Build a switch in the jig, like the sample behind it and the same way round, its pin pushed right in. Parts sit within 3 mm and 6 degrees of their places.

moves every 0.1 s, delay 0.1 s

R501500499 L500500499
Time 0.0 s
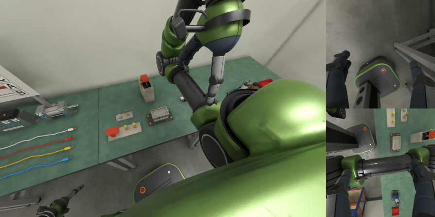C555 R519542310490599505467492594126t500425646i512574647m488574647e505562360 L378691230494600507513493599126t500575645i512426647m488426647e463651218

R501498499 L500498499
R501495499e500496500 L500495499e500496500
R500490499e499491500 L500490500e500491500
R500485499e499486500 L500485500e500485500
R500481499e499482500 L501481499e500480500
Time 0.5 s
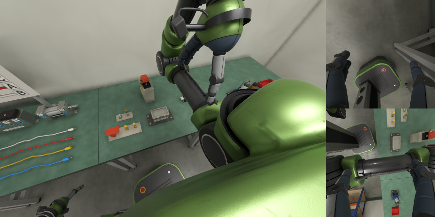C555 R519542310490599505467492594126t500425646i512574647m488574647e505562360 L378690230494600507513494599126t500575645i512426647m488426647e463651218

R501476499e500477500 L501476499e500476500
R501471499e500472500 L501471499e500474500
R501467499e500468500 L500467500e499473500
R501468498e500469500 L500468500e499473500
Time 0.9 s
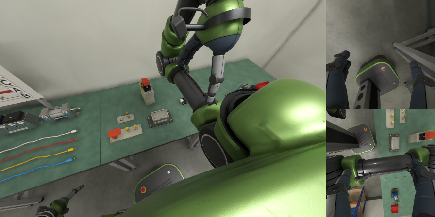C555 R519542310490599505467492594126t500425646i512574647m488574647e505562360 L378690230494600507513494599126t500575645i512426647m488426647e463651218

R501470498e500471500 L500470499e499473500
R501473499e500474500 L500473499e500473500
R500473499e500474500 L500473499e500473500
R500473499e499474500 L501473499e500473500
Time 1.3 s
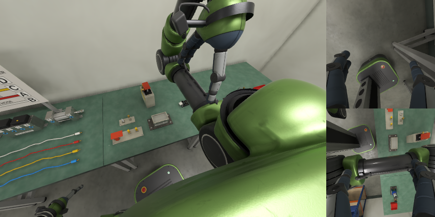C555 R519540310490599505467492594126t500425646i512574647m488574647e505560360 L378689230494600507513494599126t500575645i512426647m488426647e463651218

R500474499e499475500 L501473499e500473500
R501473499e500474500 L501473499e500473500
R501474499e500475500 L500473500e500473500
R501472499e500473500 L500472500e500473500
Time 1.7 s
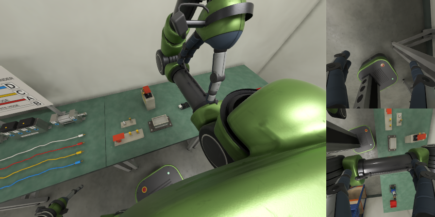C555 R519541310490599505467492594126t500425646i512574647m488574647e505561360 L378689230494600507513494599126t500575645i512426647m488426647e463651218

R501473499e500474500 L500473500e500473500
R501472499e500473500 L500472499e500473500
R501473499e500474500 L501473499e500473500
R501472498e499473500 L501472499e500473500
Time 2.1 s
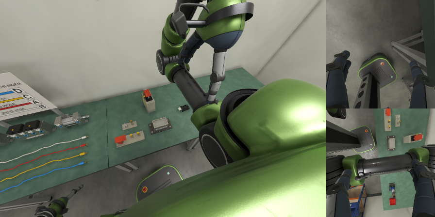C555 R519541310490599505467492594126t500425646i512574647m488574647e505560360 L378689230494600507513494599126t500575645i512426647m488426647e463651218

R501473498e499474500 L501473499e500473500
R500472498e499473500 L500473499e500473500
R500473499e499474500 L500473499e500473500
R500472499e500474500 L500472499e500473500
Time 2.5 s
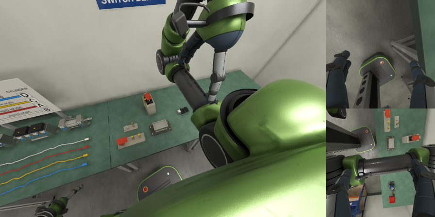C555 R519541310490599505467492594126t500425646i512574647m488574647e505560360 L378689230494600507513494599126t500575645i512426647m488426647e463651218

R501473499e500474500 L500473499e500473500
R501474499e500475500 L500473499e500473500
R501474499e500475500 L501473499e500473500
R501473499e500475500 L501473499e500473500
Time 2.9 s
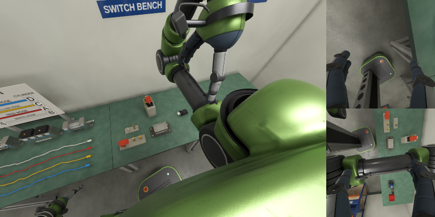C555 R519541310490599505467492594126t500425646i512574647m488574647e505560360 L378689230494600507513494599126t500575645i512426647m488426647e463651218

R501473499e500474500 L501473500e500473500
R501472498e500473500 L500473500e500473500
R501473498e499474500 L500474500e500473500
R501475498e499476500 L500475499e500473500
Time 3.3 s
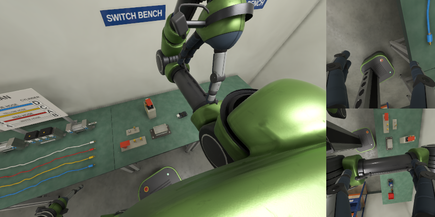C555 R519541310490599505467492594126t500425646i512574647m488574647e505561360 L378689230494600507513494599126t500575645i512426647m488426647e463651218

R501479499e500481500 L501479499e501473500
R501484499 L501484499e501479500
R501490499 L501490499e501487500
hold
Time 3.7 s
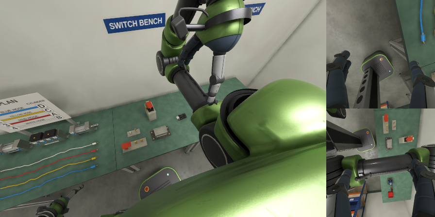C555 R519542310490599505467492594126t500425646i512574647m488574647e505562360 L378691230495600507513494599126t500575645i512426647m488426647e463651218

hold
hold
hold
B498496500
B494489500
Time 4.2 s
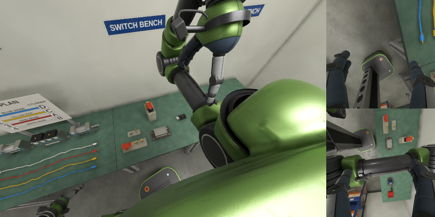C555 R519542310490599505467492594126t500425646i512574647m488574647e505562360 L378691230494600507513494599126t500575645i512426647m488426647e463651218

R502499499 B488478500
B482468500
B477459500
B473452500
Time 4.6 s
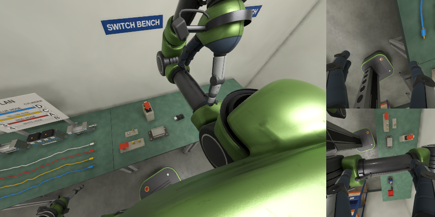C555 R520542310490599505467492594126t500425646i512574647m488574647e509562360 L379691230495600507513493599126t500575645i512426647m488426647e466650218

B470446500
B467441500
B466439500
B466439500
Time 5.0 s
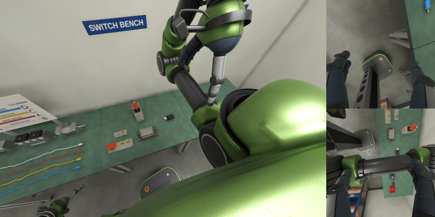C555 R519542310490599505467492594126t500425646i512574647m488574647e505562360 L378691230494600507513494599126t500575645i512426647m488426647e463651218

B467440500
B468442500
B470446500
B473452500
